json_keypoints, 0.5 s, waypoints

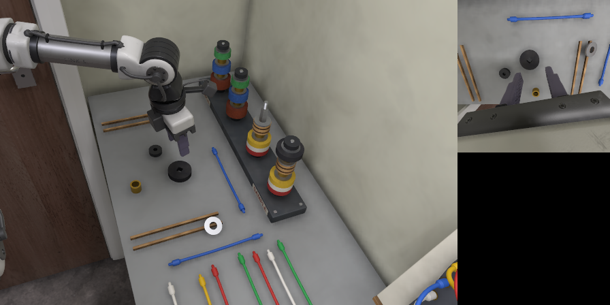R 681 39 928, 13 -5 -99, -34 -94 0, 43. Base. Camera 250 -369 1555, 57 36 -74, 61 -79 8
{"arm": {"points": [665.5, 45.4, 1046.5, 692.2, 68.7, 927.7, 670.8, 9.8, 927.8]}, "base": [0.0, 0.0, 0.000]}

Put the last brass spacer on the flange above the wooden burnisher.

{"arm": {"points": [567.6, 103.1, 978.2, 602.4, 123.4, 860.9, 580.0, 64.9, 860.8]}}
